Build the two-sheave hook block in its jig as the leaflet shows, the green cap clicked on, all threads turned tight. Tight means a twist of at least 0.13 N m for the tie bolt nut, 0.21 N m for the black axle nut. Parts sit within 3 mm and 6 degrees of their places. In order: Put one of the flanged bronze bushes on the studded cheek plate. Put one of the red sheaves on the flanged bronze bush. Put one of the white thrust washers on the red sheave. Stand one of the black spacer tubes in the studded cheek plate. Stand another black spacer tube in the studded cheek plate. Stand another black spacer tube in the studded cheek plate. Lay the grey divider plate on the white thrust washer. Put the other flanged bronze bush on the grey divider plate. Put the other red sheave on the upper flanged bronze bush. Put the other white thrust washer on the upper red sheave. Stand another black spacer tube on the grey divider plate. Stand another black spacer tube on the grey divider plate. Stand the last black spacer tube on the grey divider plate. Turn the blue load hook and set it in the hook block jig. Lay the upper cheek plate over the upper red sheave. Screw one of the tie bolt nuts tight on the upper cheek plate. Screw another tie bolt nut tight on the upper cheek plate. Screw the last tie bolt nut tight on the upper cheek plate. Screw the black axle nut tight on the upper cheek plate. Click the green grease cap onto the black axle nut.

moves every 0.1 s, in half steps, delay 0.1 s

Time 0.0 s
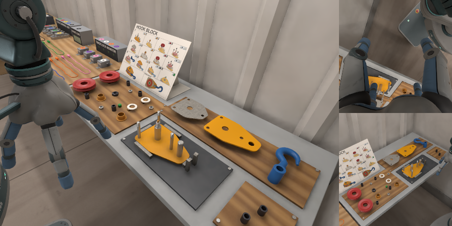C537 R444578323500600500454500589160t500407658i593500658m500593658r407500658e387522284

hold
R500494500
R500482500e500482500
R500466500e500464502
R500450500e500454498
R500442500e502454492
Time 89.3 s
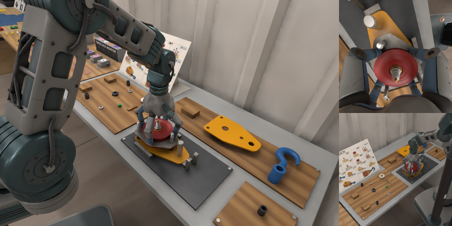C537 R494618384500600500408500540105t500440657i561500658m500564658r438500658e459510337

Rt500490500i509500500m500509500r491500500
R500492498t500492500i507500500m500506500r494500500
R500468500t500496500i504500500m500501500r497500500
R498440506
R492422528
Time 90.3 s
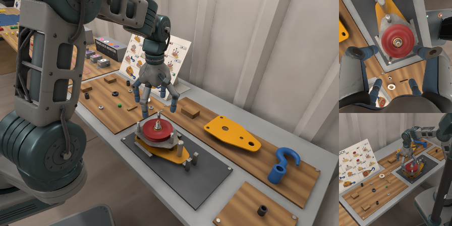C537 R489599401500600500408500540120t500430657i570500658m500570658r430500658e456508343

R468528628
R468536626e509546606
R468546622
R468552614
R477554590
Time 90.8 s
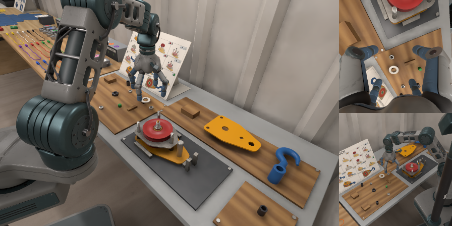C537 R480607435500600499408500540120t500430657i570500658m500570658r430500658e459518371

R485548562
R494530530
hold
hold
hold
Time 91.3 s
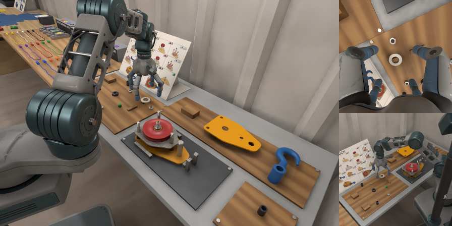C537 R476617449500600499408500540120t500430657i570500658m500570658r430500658e458525385

hold
R502506498t500507500i495500500m500495500r506500500
R502512498t500513500i489500500m500489500r512500500
R500514498t500513500i489500500m500489500r512500500
R500516500t500512500i489500500m500489500r512500500
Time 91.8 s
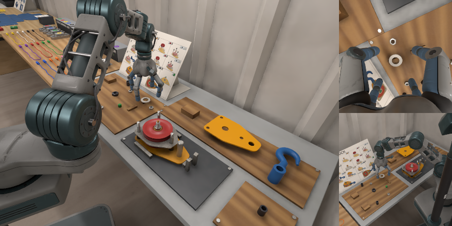C537 R477618449500600500408500540110t500437657i566500658m500565658r435500658e459526384

R500526500t500512500i489500500m500489500r512500500
R500538500t500512500i488500500m500488500r512500500
R500540500t500505500i488500500m500488500r512500500
R500532500t500505500i495500500m500495500r505500500
R500524498i494500500m500494500r505500500
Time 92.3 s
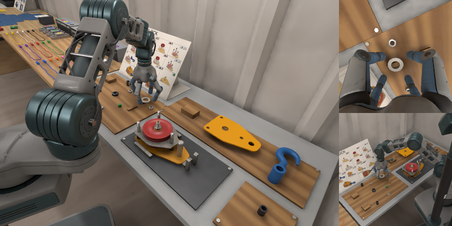C537 R476625449500600500408500540075t500454657i549500658m500548658r453500658e459528386

R500514500t500504500i495500499m500495499r505500499
R500508500t500508498i486500496m500486496r514500496
R500502500t500501500i498500500m500499500r501500500
Rt500498501
Rt500496501r494500502
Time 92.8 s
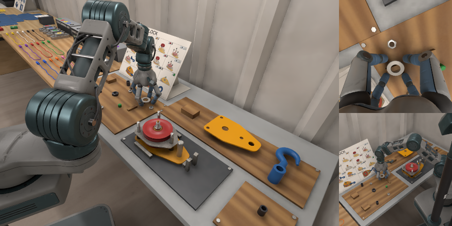C537 R476629449500600500408500540057t500461656i538500656m500538656r463500656e459530388

Rt500504500i496500500m500496500r503500500
Ri495500500m500495500r505500500
Rt500505500i495500500m500495500
Rt500505500i495500500m500495500r505500500
Rt500504500i495500500m500495500r505500500
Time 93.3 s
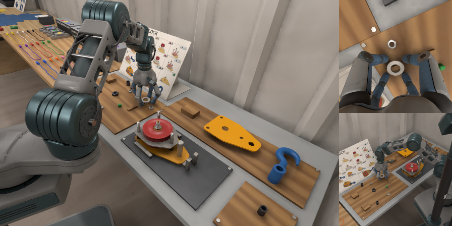C537 R476629449500600500408500540056t500463657i537500657m500537657r463500657e459530387

Rt500505500i495500500m500495500r499500500
Rt500505500i495500500m500495500r499500500
Rt500505500i495500500m500495500
Rt500505500i495500500m500495500
Rt500501499i497500499m500497499r504500499
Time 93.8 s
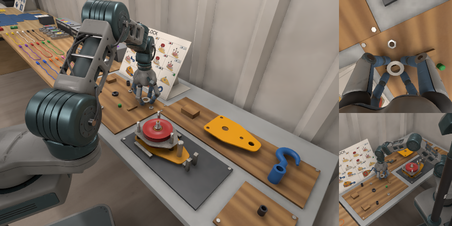C537 R476629449500600500408500540043t500470658i531500658m500532658r463500658e459530387

R502502500500502500500t500504498i492500497m500491497r510500497
Rt500508496i487500494m500486494r515500495
R500496500i487500494m500486494
R500476498500500500500t500508497
R502450490
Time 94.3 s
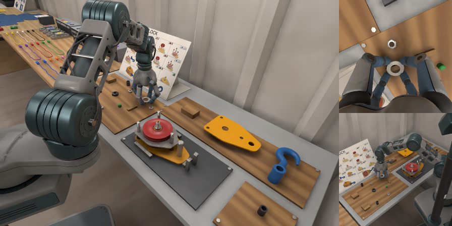C537 R477629449500600500409500540040t500471657i529500657m500530657r465500657e459530387

R511432462t500508497i490500496r509500497
R519424430i491500497
R525428404
R527438390e499456398
R530448384
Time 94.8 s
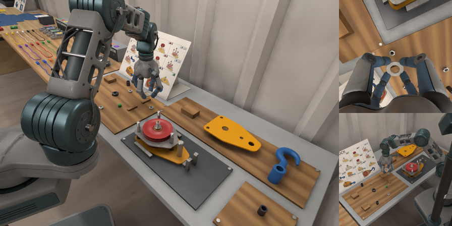C537 R480612436500600501409500541039t500471657i527500656m500529657r468500656e459519373

R532454378
R530462376
R530470376
R532482376
R532496382
